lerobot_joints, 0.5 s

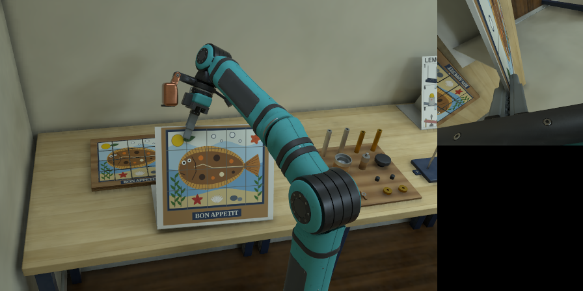R joints -22 -1 91 32 111 -66, 486 293 256, -52 32 -79, -85 -16 50, 3. Base. Camera -539 313 1010, 79 -9 -61, -6 -100 7
{"j1.pos": -22.3, "j2.pos": -1.1, "j3.pos": 90.6, "j4.pos": 32.0, "j5.pos": 111.3, "j6.pos": -65.5, "grip.pos": 3, "forward.pos": 0.0, "left.pos": 0.0, "turn_left.pos": 0.0}

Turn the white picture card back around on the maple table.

{"j1.pos": -22.3, "j2.pos": -1.2, "j3.pos": 92.0, "j4.pos": 31.7, "j5.pos": 110.4, "j6.pos": -66.1, "grip.pos": 0, "forward.pos": 0.0, "left.pos": -0.1, "turn_left.pos": 0.0}
